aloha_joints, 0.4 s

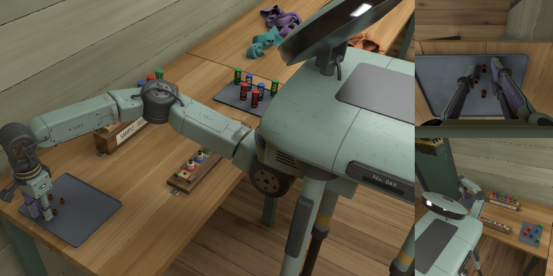R joints 1 104 -93 72 -76 92 -19, 728 355 30, 0 0 -100, 100 0 0, 26. Torso joints 552. Base. Camera -26 730 882, 41 -65 -63, -84 -54 1
[0.022, 1.818, -1.623, 1.258, -1.322, 1.599, -0.337, 0.22, 0.552, 0.000, 0.000, 0.000]

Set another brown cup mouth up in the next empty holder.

[0.022, 1.817, -1.622, 1.254, -1.319, 1.601, -0.339, 0.06, 0.552, 0.000, 0.000, 0.000]
